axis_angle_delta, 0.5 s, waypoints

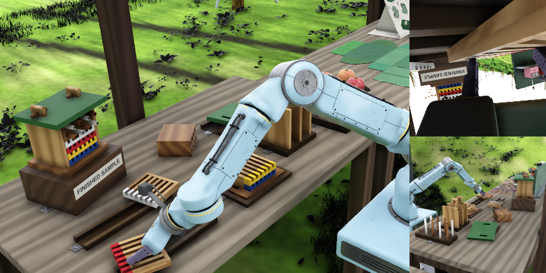R 453 592 47, 67 31 -67, -42 91 0, 72. Base. Camera -295 1087 771, 64 -60 -47, -71 -70 -8

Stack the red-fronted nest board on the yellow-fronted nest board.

position: -0.5 -1.4 -0.2; rotation: -0.49 0.70 0.51 3.6; gripper: 7.1
base: 0.0 0.0 0.0
